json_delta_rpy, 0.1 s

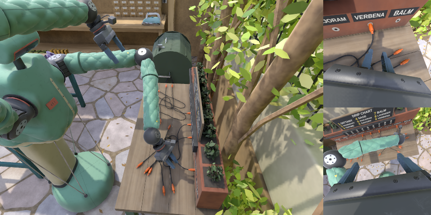R 554 33 1381, 50 0 -87, 1 -100 0, 110. L 836 -214 876, 58 -27 -77, -43 -90 0, 26. Base. Camera 817 -717 1761, -7 73 -68, 100 8 -1

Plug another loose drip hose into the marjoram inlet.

{"right": {"position": {"x": 0.4, "y": -0.3, "z": -0.2}}, "left": {"position": {"x": -14.4, "y": 2.8, "z": -1.1}, "rotation": {"roll": 0.1, "pitch": 0.3, "yaw": -7.9}}}
